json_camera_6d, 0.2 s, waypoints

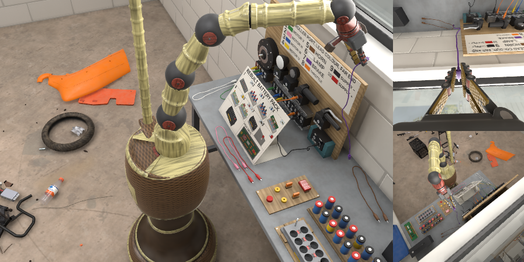R 597 -258 1414, 53 41 74, -36 -68 64, 12. Base. Camera 1483, 1 -69 -72
{"arm": {"position": [0.597, -0.258, 1.414], "rotation": [-0.764, 0.609, 0.212, -0.363, -0.677, 0.640], "gripper": 0.012}, "base": [0.000, 0.000, 0.000]}

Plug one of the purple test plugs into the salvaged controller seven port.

{"arm": {"position": [0.601, -0.257, 1.416], "rotation": [-0.765, 0.608, 0.211, -0.363, -0.678, 0.639], "gripper": 0.006}, "base": [0.000, 0.000, 0.000]}
